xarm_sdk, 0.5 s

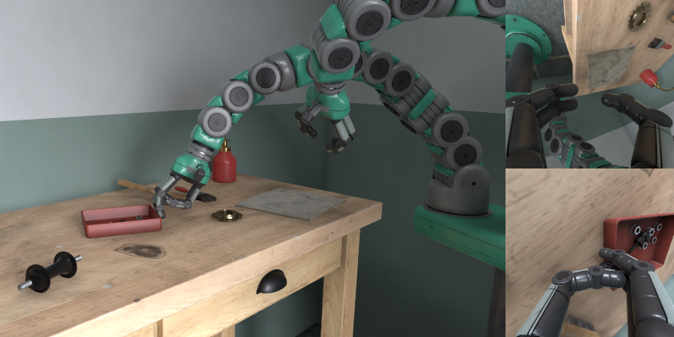R 854 -297 19, 44 -1 -90, 90 -1 44, 0, tips 0 28 106, 12 21 147, -12 21 147. L 577 -96 209, -26 -52 -81, 50 -79 35, 29, tips 0 24 129, 12 -22 131, -12 -23 131. Camera 1131 804 357, -39 -90 -20, -92 40 2
right.set_servo_cartesian([853.8, -296.9, 19.0, 154.0, 0.1, 89.6])
right.set_gripper_position(0)
right.move_thumb(0.0, 27.8, 105.6)
right.move_index(11.5, 21.0, 146.7)
right.move_middle(-11.5, 21.3, 147.2)
left.set_servo_cartesian([576.8, -95.8, 208.6, 156.8, 27.9, 21.0])
left.set_gripper_position(198)
left.move_thumb(0.0, 23.9, 129.3)
left.move_index(11.5, -22.4, 130.7)
left.move_middle(-11.5, -22.8, 131.1)

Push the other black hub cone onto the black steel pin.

right.set_servo_cartesian([919.8, -297.5, 16.4, 151.5, 0.2, 89.5])
right.move_thumb(0.0, 27.6, 105.0)
right.move_index(11.5, 21.8, 146.6)
right.move_middle(-11.5, 21.4, 146.2)
left.set_servo_cartesian([576.9, -95.7, 208.6, 156.8, 27.9, 21.0])
left.set_gripper_position(199)
left.move_thumb(0.0, 23.8, 129.3)
left.move_index(11.5, -22.9, 130.6)
left.move_middle(-11.5, -23.1, 131.0)
